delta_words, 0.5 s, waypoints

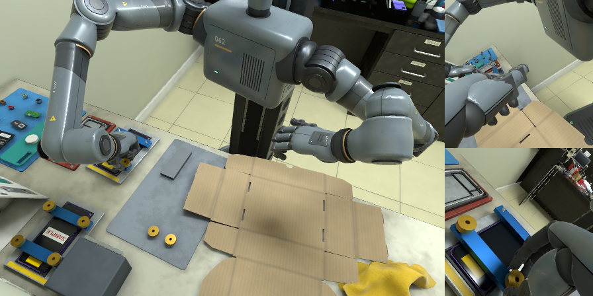R -242 643 473, 1 100 1, 19 -1 98, 22, tips 17 26 124, 25 65 124, 6 64 125, -13 41 66. L 212 513 412, 2 97 23, 88 9 -47, 0, tips 67 -95 79, 27 -81 105, 6 -85 111, -16 -79 106. Camera 1516, 4 77 64, 100 -5 0

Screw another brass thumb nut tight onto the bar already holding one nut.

R left 2 down 1 away 3 cw 57 tipleft 1 close 20t501520494i499492498m500490496r500500497 L left 1t499500500i500500500m500500500r500500499
